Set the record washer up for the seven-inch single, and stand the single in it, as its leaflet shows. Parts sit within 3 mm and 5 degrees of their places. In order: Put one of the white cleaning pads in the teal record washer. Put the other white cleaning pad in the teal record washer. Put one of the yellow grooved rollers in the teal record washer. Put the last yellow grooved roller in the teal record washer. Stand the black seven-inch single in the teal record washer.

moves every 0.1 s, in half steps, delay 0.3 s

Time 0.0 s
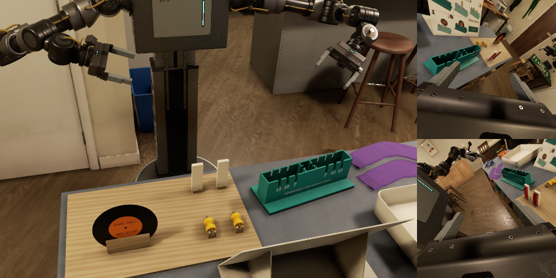C538 R442652543594534511503525403110e332652574 L607662553435539434424463553110e631644659

hold
B500500497
B500500489
B500500478
R497500500 L498500499 B500500468
L497500498 B500500458
B500500449
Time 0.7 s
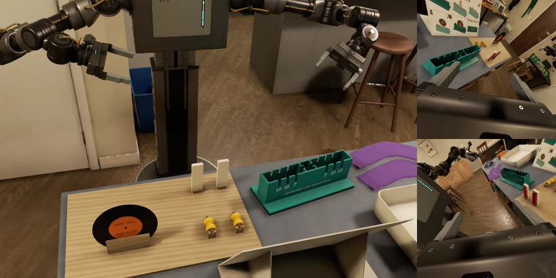C538 R441652543594534509501525403110e331652576 L606663550434539436425463555110e631644657

L498498499 B500500441
L498498499 B500500434
R497500501 B500500429
B500500425
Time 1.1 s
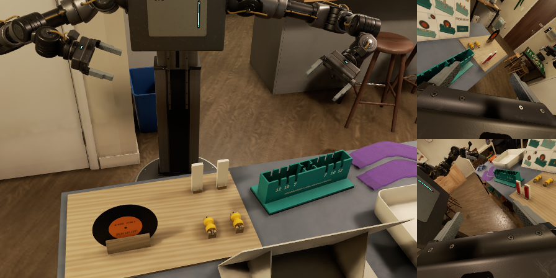C538 R427652549594534497488525404110e323651594 L592663533426539445433463564110e632644638

B500500422
L498500499 B500500421
B500500422
B500500424
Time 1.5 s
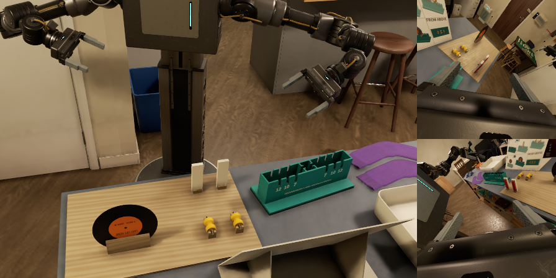C538 R407652561591534476467525409110e317651627 L565662510416539463449463577110e627644604

B500500427
L502500502 B500500432
B500500439
R502500500 B500500446
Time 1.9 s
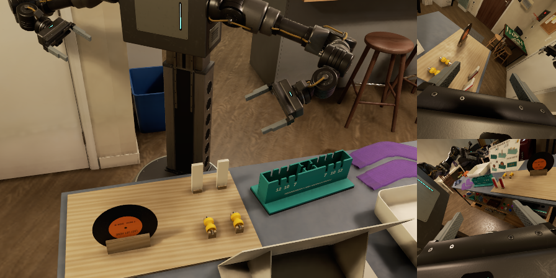C538 R390652579583534455446525419110e317651665 L530663492409539484469463587110e614644569

L502500500 B500500454
B500500465
L502500500 B500500474
R502500498 L504500499 B500500485
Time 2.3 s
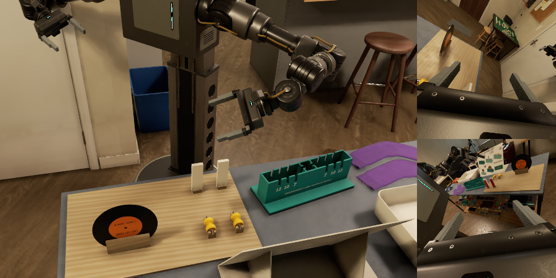C538 R380652595574533441433525430110e325651694 L503663484408539500485463591110e597644544

L504500501 B502500495
B510500500
B522500501
B536500501
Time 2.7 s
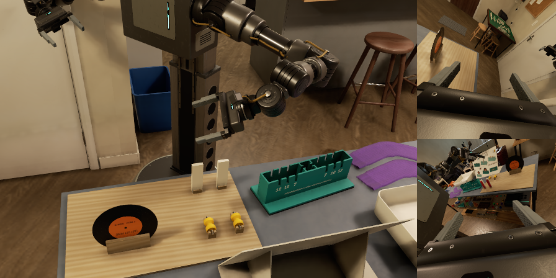C538 R377652602569533436428525435110e329651706 L492662483408539507491463592110e588644534

B547500501
B556500501
B560500501
B560500501
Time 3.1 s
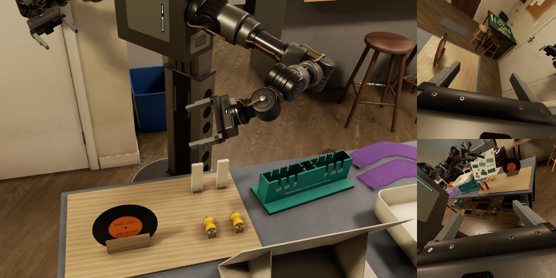C538 R371652593569534436428525435110e324652699 L486662474408539506491463592110e583644527

B555500501
L502498502 B548500501
B539500501
B527500500
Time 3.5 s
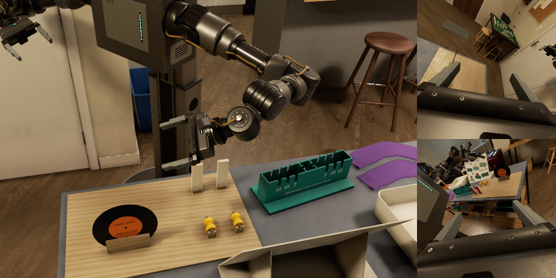C538 R354653571570534437428525435110e308652679 L469663453408539506490463592110e567644507

B513500500
B503500503
B499500510
B499500519
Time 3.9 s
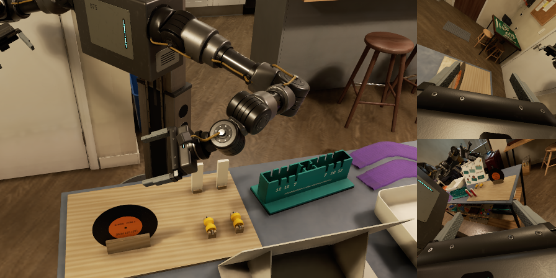C538 R345653560570534437429526435110e297652665 L461663441408539506490462592110e557644494

B500500527
R499502494 L499502496 B500500535
R501500496 B500500542
L505498503 B500500550
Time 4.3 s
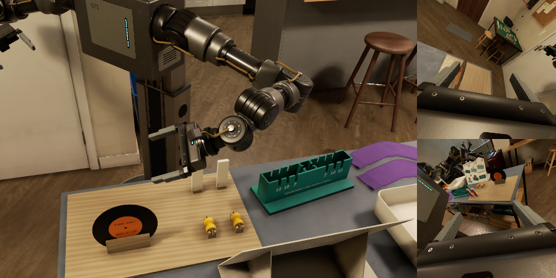C538 R347652557572533439431525432110e295652660 L467662443408539502487463592110e559644497

B500500556
B500500562
L500502498 B500500567
B500500571
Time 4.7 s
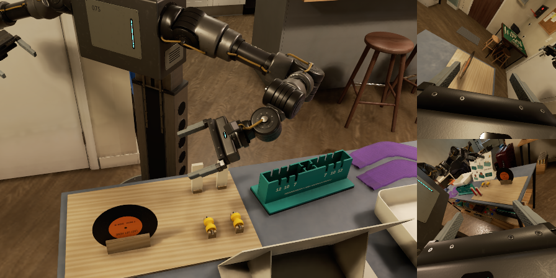C538 R353652545579533448440525424110e288652641 L485662447408539492476463590110e572644512

L502500502 B500500575
B500500578
B500500579
B500500581
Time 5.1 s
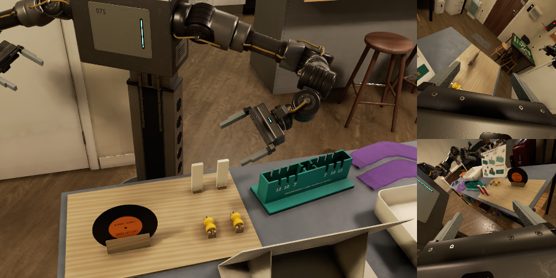C538 R366653529587534465456525414110e284652609 L515663458412539474459463583110e587644540

R500500500 B500500582
B500500582
B500500580
B500500577
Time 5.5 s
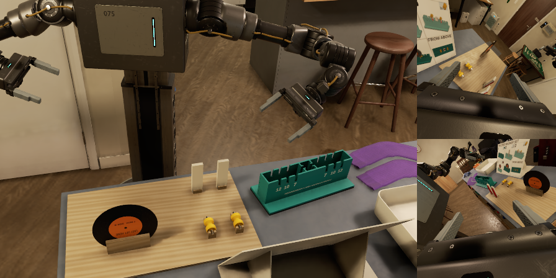C538 R388652511594534490481525405110e286652571 L552663484422539451438463569110e597644578

B500500574
B500500572
B500500567
B500500561
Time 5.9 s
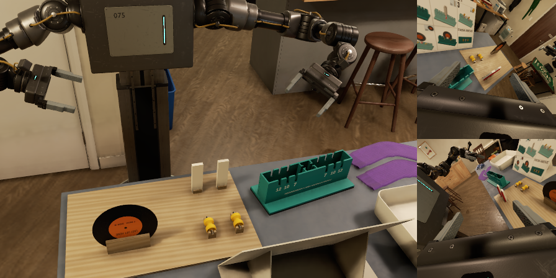C538 R412652501593534513504525403110e298652534 L577663514436539433423463552110e598644616

B500500555
L499500499 B500500547
B500500541
R497500500 B500500532
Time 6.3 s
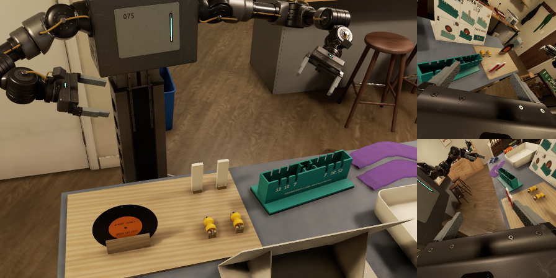C538 R432652497589534531523525406110e315652506 L591663543451539422414463536110e592644648

L499498498 B500500524
B500500517
R497500499 L498500497 B500500508
hold
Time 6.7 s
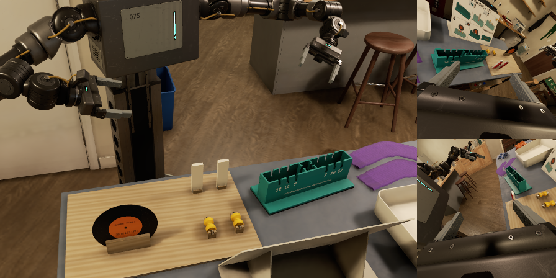C538 R444652497585534541534525409110e328652491 L597663560460539417411463525110e585644667

hold
hold
hold
R498502497498500501460 L496502498500500500460
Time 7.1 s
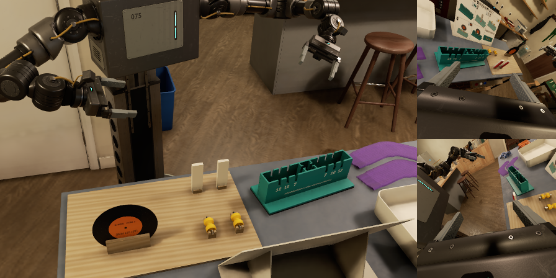C538 R446652497584534543536525410110e331652488 L597663564462539416410463523110e582644671

R485514476494502506460 L474512481497506499460
R470530453489504512460 L448522460494512499460
R457542433482504516500 L425530443492516498460
R450548423479504519460 L414536437492518498460
R452550426480504517460 L416536440490518499471
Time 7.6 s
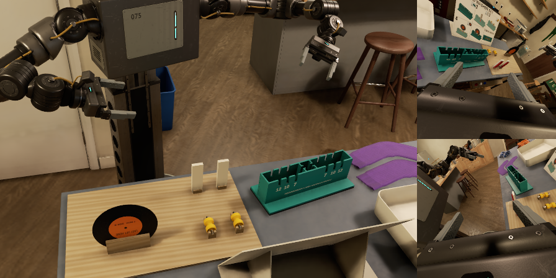C538 R446653496584535543536525410110e330650488 L596663563462539416410463524099e583644671

R458548435482506516464 L424534445490516499500e519512459
R463550438484504515500 L430532447491516497500e510560446
R460556438483504518500 L424534442493522493500e508586424
R459560436483504518500 L421536432497528488500e509586399
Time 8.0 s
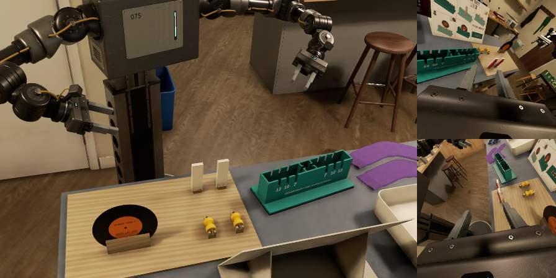C538 R435663480580550534530516406070e327644489 L579671549451534420414466538034e587642665

R459560436484506515500 L422538427499536479500e515564376
R462556441485506514500 L425538427502540473500
R469546456489504512500 L425540427503546467500
R479530468491502508500 L424540423504550462500
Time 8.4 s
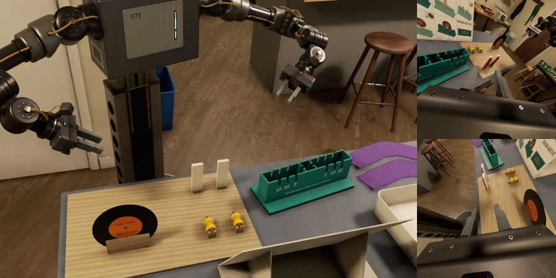C538 R428673469575561526527508404034e328642488 L565677539442532425419471550034e589657650

R489516483 L425540420504552462500e500476319
R496504493497500502500 L426540422504550462500e495444327
R498500501498500501500 L428542425504550462500e484422332
R501498502 L434542431504546462500e470418343
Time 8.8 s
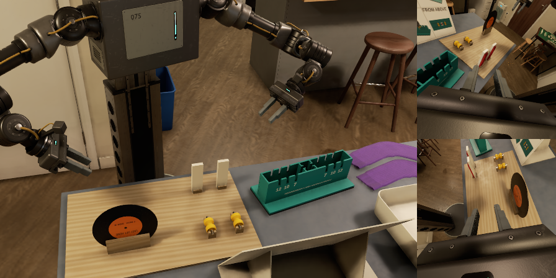C538 R421683458570569518523502403034e328643487 L549686523430546446434485573034e592663617

L441542443504536469500e460438371
L450542456502524477500e461458406
L466532477500512488500e475480447
L480522491500504496500e489492479
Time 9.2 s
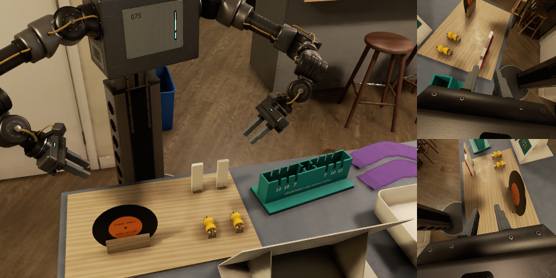C538 R421685456569571516523500403034e328643487 L533695505431568476466498594034e589649582

L493512500
R499500503 L497504499500500500500
hold
hold
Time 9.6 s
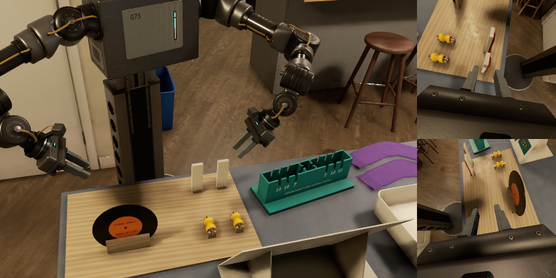C538 R421685456569571516523500403034e329643487 L525703499436576485477500597034e583644569

hold
L490508499
L482518498
L475526495
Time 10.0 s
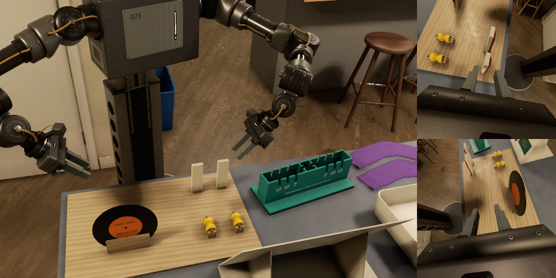C538 R420685456569571516523500403034e328643487 L524703498436576485477500597034e583644569

L475528495
L481524496
L486518497
L492510498498500501500
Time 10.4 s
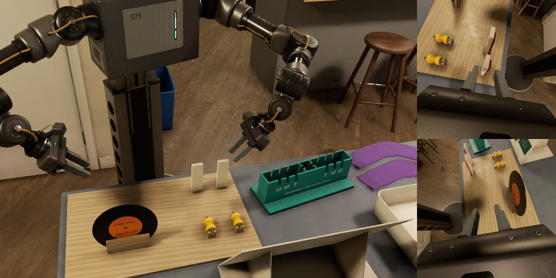C538 R421685457569571516523500403034e328643487 L521706498436576485477500597034e581646567

hold
hold
hold
hold
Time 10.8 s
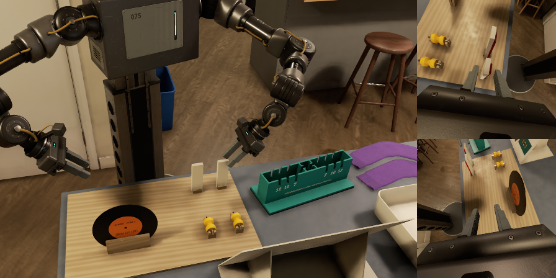C538 R420685457569571516523500403034e328643487 L518710497436575485478500597034e579649566

hold
L503498501
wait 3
L500500500500500500466
hold
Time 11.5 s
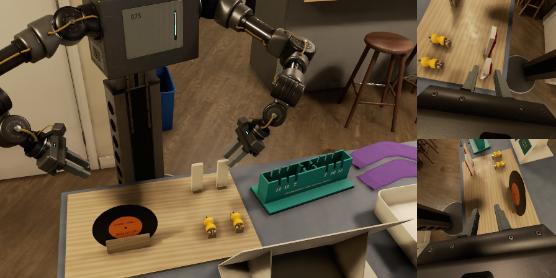C538 R420685456569571516523500403034e328643487 L518710497436575485477500597034e580649566

hold
hold
hold
hold
L501488502500498500500
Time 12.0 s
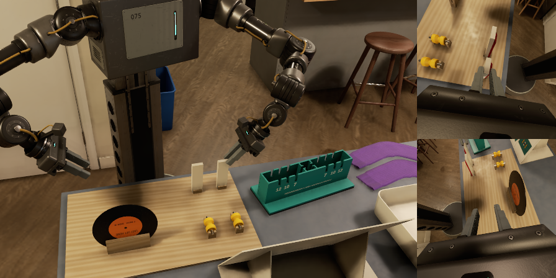C538 R420685456569571516523500403034e328643487 L518710497436575485477500597014e580649566

L503468501500494500500
L510444501502482499500
L521424503504466500500
L533414507506450501500
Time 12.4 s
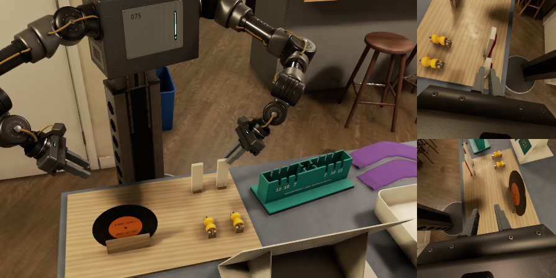C538 R420685456569571516523500403034e328643487 L518709497436575484476500597010e580649567

L541408509507438503500
L546416508507432503500
L548432507507428503500
L549454509508426505500
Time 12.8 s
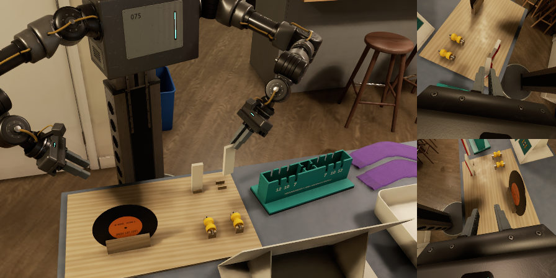C538 R420685456569571516523500403034e328643487 L523693498443576469450497587010e586644574

L550472508508426505500
L555482507506426506500
L556488509506426506500e508470509
L554490510506428506500e506450498
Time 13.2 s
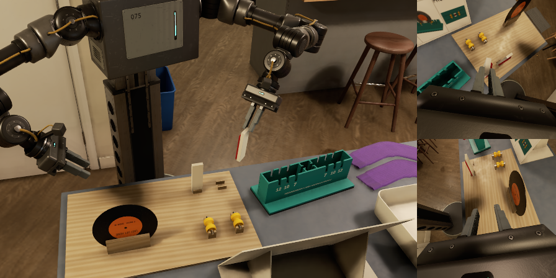C538 R420685457569571516523500403034e328643487 L532681499460577450417493556010e592639584

L553490511504426507500e506428491
L553494511503426508500e498416482
L551494510503426508500e487406468
L551496510503428508500e476406456
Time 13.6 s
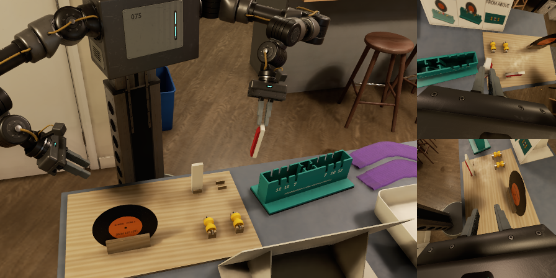C538 R421685457569571516523500403034e328643487 L544678501487578439401488506010e594633587

L551498510501426509500e466402451
L551498510498426508500e456400447
L549498513500426507500e448408445
R500498500 L549496513500426507500e440414444
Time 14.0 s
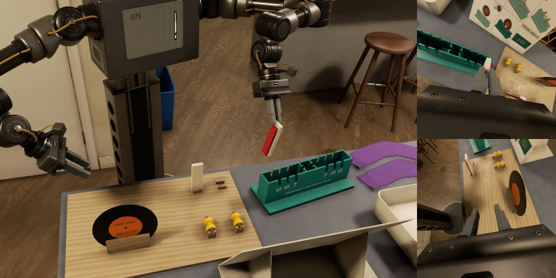C538 R421684457569571516523500403034e328643487 L556676504518579442416482449010e592615581

L548502512498426508500e430420443
L548504507495426508500e429430446
L548504507494426506500e430448447
L546506508493426504500e440472451
